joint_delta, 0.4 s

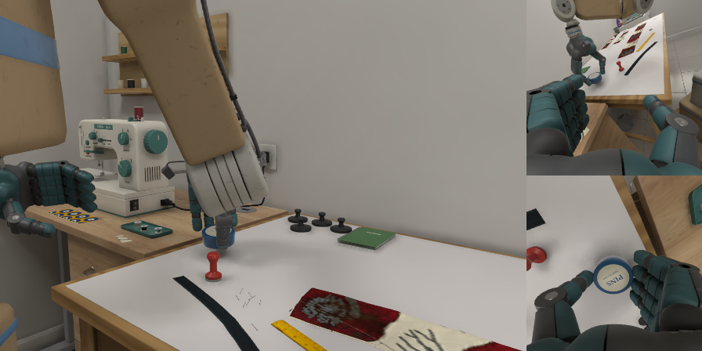R joints 13 21 98 19 -99 -4, 501 -348 823, 17 -3 -98, 97 19 17, 71, tips 0 -52 180, 43 45 183, 14 45 183, -14 45 183, -43 45 183. L joints 32 5 49 81 -98 -39, 484 -18 877, -28 -93 -24, -84 36 -40, 109, tips 0 69 181, 43 -66 184, 14 -66 184, -14 -66 184, -43 -66 184. Torso joints 579. Camera -464 -364 1098, 98 -9 -16, -9 -100 1

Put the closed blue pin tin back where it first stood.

R558496386515463483485t500513499i500495499m500493499r500493499l500495499 L499500502500499501501t500500500i500500500m500500500r500500500l500500500
